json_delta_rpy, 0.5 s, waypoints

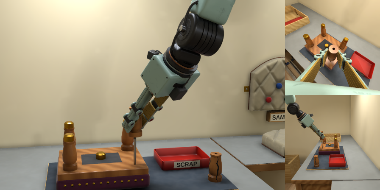R 726 -394 1002, 36 -56 -75, -84 -54 0, 40. Base. Camera 896 626 1268, -18 -97 -18, -98 18 1

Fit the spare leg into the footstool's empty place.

{"arm": {"position": {"x": -0.2, "y": 1.0, "z": -26.6}, "rotation": {"roll": 0.1, "pitch": 0.0, "yaw": 0.0}, "grip": 0.17}}
